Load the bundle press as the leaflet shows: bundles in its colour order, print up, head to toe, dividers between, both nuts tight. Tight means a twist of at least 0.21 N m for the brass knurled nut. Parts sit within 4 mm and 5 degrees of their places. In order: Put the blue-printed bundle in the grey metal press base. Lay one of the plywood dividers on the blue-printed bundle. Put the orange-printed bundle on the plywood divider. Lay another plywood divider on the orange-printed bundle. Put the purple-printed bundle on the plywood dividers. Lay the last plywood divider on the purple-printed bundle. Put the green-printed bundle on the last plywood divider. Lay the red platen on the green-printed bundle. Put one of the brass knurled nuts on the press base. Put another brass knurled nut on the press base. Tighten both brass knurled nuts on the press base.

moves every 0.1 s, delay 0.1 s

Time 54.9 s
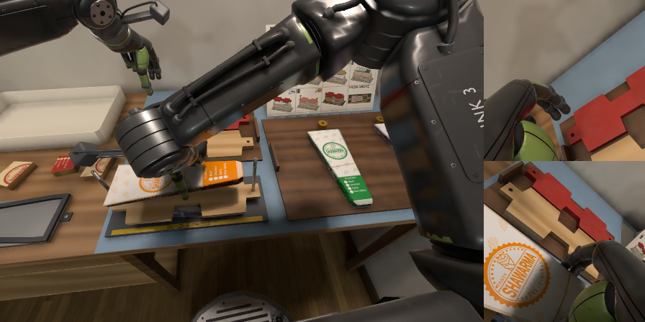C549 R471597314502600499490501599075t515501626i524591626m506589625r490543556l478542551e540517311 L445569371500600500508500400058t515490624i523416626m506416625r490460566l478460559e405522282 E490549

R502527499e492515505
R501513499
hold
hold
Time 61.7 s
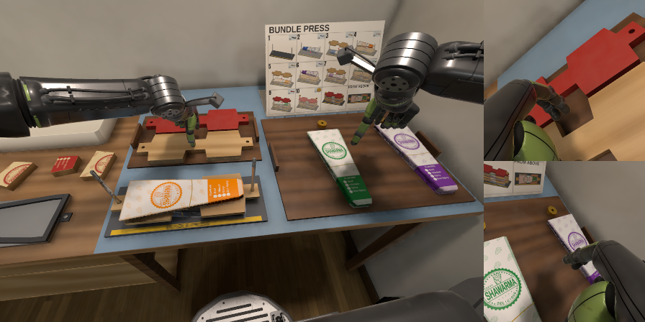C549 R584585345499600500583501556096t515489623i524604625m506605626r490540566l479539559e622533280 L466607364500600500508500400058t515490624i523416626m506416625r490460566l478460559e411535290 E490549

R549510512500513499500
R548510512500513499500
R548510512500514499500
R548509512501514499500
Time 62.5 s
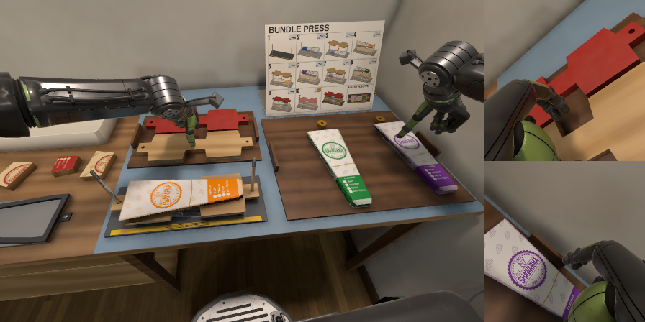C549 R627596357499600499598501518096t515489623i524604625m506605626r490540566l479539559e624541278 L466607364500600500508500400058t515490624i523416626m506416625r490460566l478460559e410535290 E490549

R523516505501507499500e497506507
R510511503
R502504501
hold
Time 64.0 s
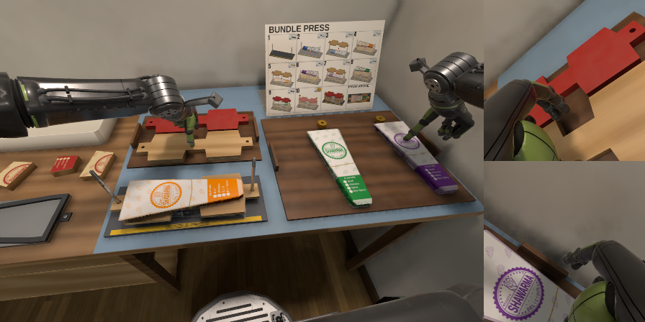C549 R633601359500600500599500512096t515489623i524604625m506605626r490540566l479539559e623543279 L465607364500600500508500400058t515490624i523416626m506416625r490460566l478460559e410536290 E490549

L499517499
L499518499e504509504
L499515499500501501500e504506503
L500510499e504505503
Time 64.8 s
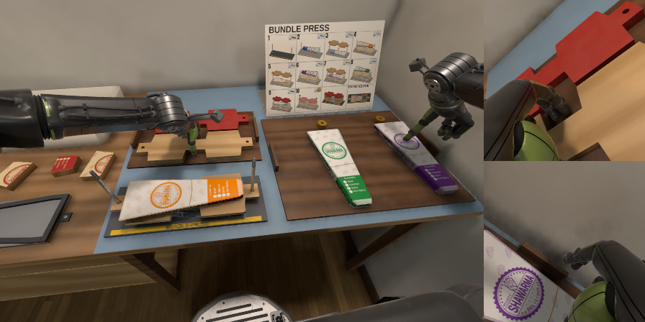C549 R633601359500600500599500512096t515489623i524604625m506605626r490540566l479539559e623543279 L465617364499600500507500400058t515490624i523416626m506416625r490460566l478460559e411540292 E490549

Lt500495500i500504500m500505500
hold
Li500504500m500505500
Lt500496500i500505500m500505500
Lt500496500i500505500m500505500
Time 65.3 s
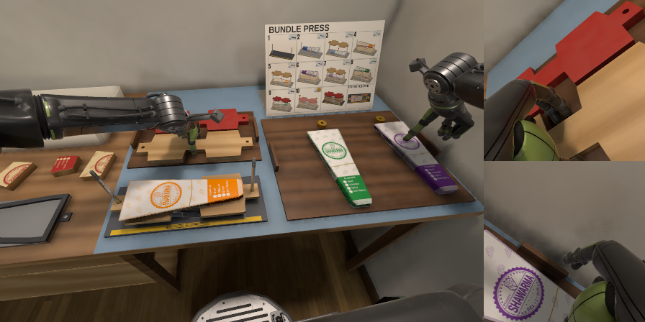C549 R633601359500600500599500512096t515489623i524604625m506605626r490540566l479539559e623543279 L465617364499600500507500400050t515486624i523421626m506422625r490460566l478460559e411540292 E490549

Lt500501500i500505500m500505500
Li500506500m500505500
Li500506500m501500500
Li500506500
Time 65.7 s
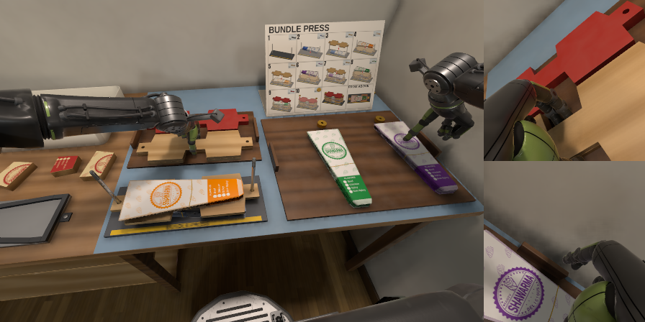C549 R633601359500600500599500512096t515489623i524604625m506605626r490540566l479539559e623543279 L465617364499600500507500400044t515486625i523427626m506427626r490460566l478460559e411540292 E490549

Lt501487498i500505498m500505498r500500499
Lt502474495i499510497m499512496r500500497l501500498
Lt503464491i498515496m499516495
L499497499t503467491i498516496r500500497l501500497
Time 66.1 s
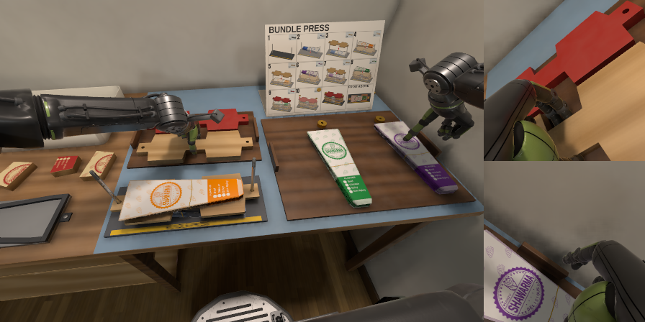C549 R633601359500600500599500512096t515489623i524604625m506605626r490540566l479539559e623543279 L465617364499600500507500400041t515484624i524428625m506428625r490460564l479460558e411540292 E490549

L499492498t503466491i498518495m500516495r500500497
L500485496t503467491l500500498
L500475491r500500497l500500498
L500466484
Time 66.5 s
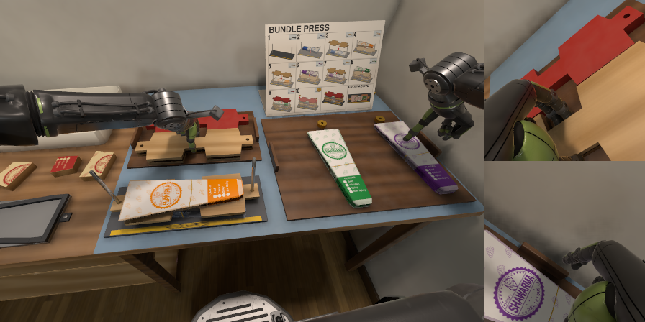C549 R633601359500600500599500512096t515489623i524604625m506605626r490540566l479539559e623543279 L465613362499600500507500400040t515483624i523429625m507428625r490460561l479460555e411539291 E490549

L501461476500499499500r500499497l500499498
L501461469e488474485
L501461465r500499498l500499498e489472483
L501461464e489474482
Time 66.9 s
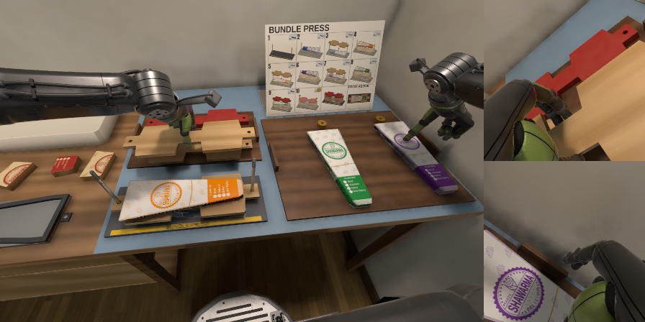C549 R633601359500600500599500512096t515489623i524604625m506605626r490540566l479539559e624543279 L466597352500600501508500400040t515484624i523429625m507429625r490459558l479459553e405529286 E490549

L501462464500499500500r499499498l500499498e490477482
L500463464e491478481
L501465462e492479480
L501467460e492480480
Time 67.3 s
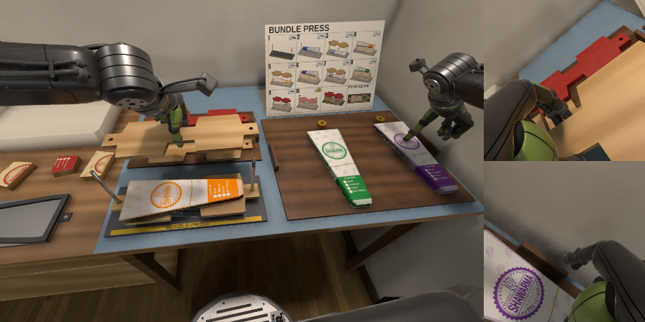C549 R633601359500600500599500512096t515489623i524604625m506605626r490540566l479539559e623543280 L466579335500600501509501400040t515484624i523429625m507429625r490458556l478458551e399516275 E490549

L501477457499499500500e493484482
L501489456e493488484
L501501464e496495491
L500508476e498499497
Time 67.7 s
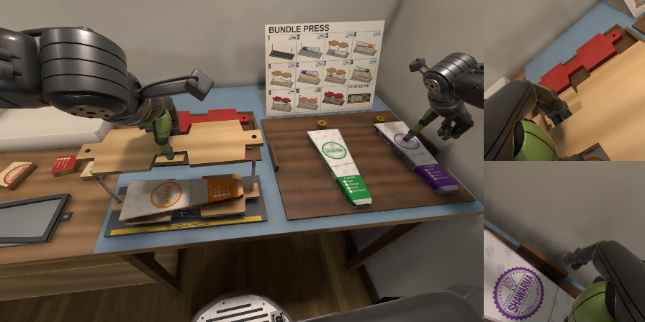C549 R633601359500600500599500512096t515489623i524604625m506605626r490540566l479539559e623543280 L467574319500600501510501400040t515484624i523429625m507429625r490458556l478458551e397512269 E490549

L500509488
L500506495
hold
L499500498
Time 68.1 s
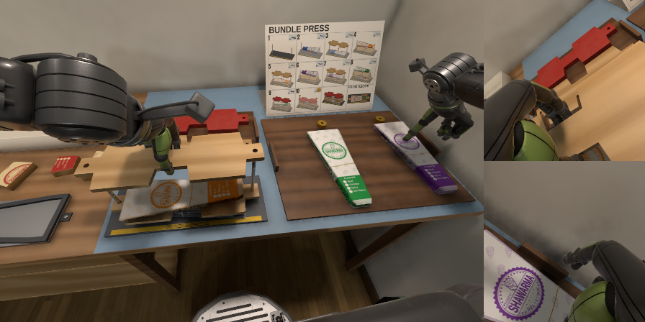C549 R633601359500600500599500512096t515489623i524604625m506605626r490540566l479539559e623543280 L467577315500600500510500400040t515484624i523429625m507429625r490458556l478458551e396512268 E490549

hold
L499499499
hold
L499502500499500501500
L499505500
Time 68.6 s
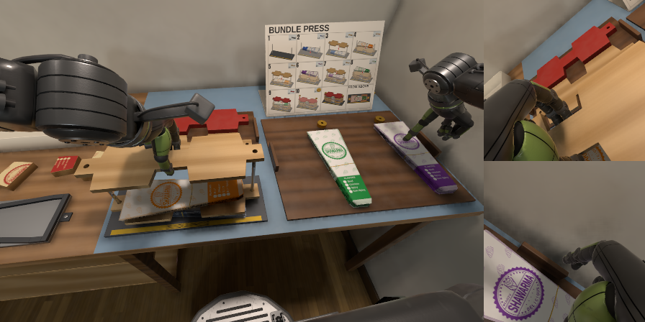C549 R633601359500600500599500512096t515489623i524604625m506605626r490540566l479539559e623543280 L467578315500600500510500400040t515484624i523429625m507429625r490458556l478458551e396512269 E490549

L499504499
hold
L499499499500500500500
hold
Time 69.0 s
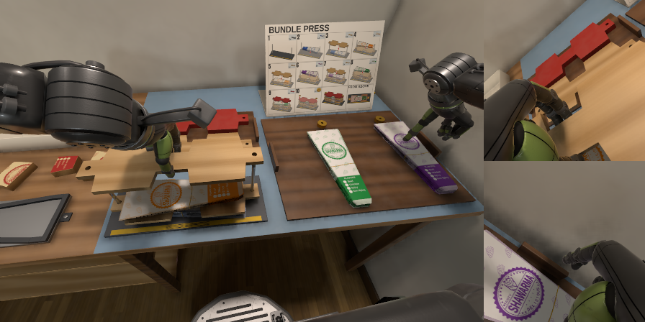C549 R633601359500600500599500512096t515489623i524604625m506605626r490540566l479539559e623543280 L467579315499600499510499400040t515484624i523429625m507429625r490458556l478458551e396513269 E490549

hold
hold
hold
L500499499500500501500
L500501499t502466491i499517496r500499500
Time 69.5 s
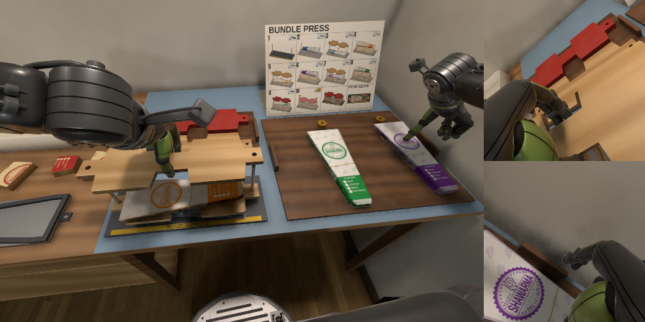C549 R633601359500600500599500512096t515489623i524604625m506605626r490540566l479539559e623543280 L467579315499600499510499400040t515484624i523429625m507429625r490458556l478458551e397513270 E490549

L499503499
L499505499
L499504499
L499502499
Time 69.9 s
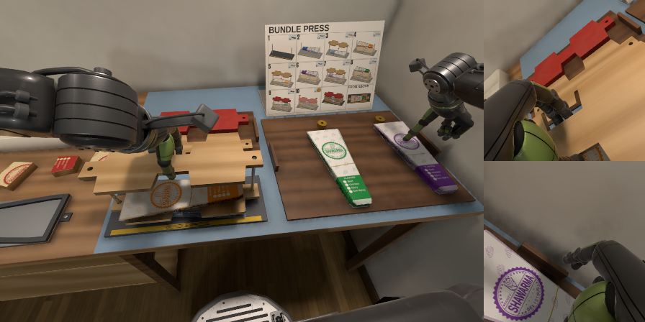C549 R633601359500600500599500512096t515489623i524604625m506605626r490540566l479539559e623543280 L467582315498600499510499400040t515484624i524429626m507429625r490458556l478458551e397514271 E490549

hold
hold
hold
L499505499501500498500
L499511499501499497500
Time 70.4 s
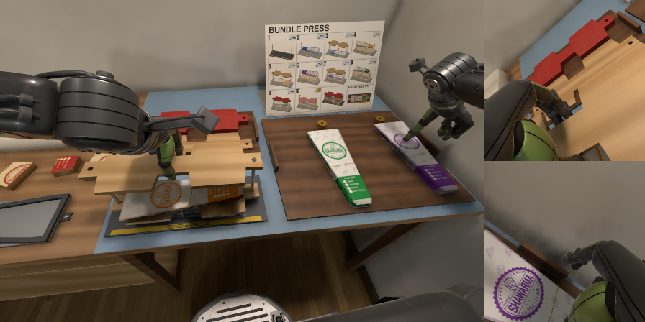C549 R633601359500600500599500512096t515489623i524604625m506605626r490540566l479539559e623543280 L467582315498600499510499401040t515484624i524429626m507429625r490458556l478458551e397514271 E490549

L498513498501499498500
L499511498
L500506499
hold
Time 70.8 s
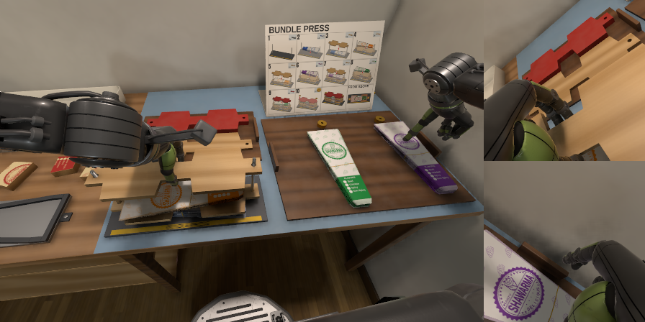C549 R633601359500600500599500512096t515489623i524604625m506605626r490540566l479539559e623543280 L467588315500600500511500401040t515484624i524429626m507428625r490458556l478458551e396517273 E490549

L499499499
hold
Lt504466490
hold
R500500495t500504501i500496501m500496500 L499504499
R501503487 L499514499e504506506
